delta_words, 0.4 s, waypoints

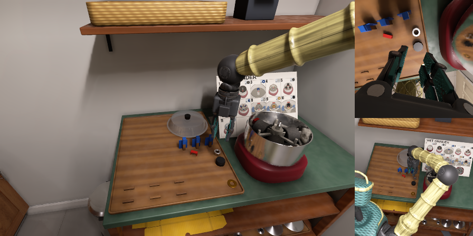R 161 404 501, -1 100 -4, 93 -1 -37, 36. Base. Head 8 34. Camera 566, 0 56 83, 100 0 0

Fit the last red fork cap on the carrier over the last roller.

R left 94 down 91 away 23 tipnear 5 ccw 1 tipleft 2 B500500500 E500500
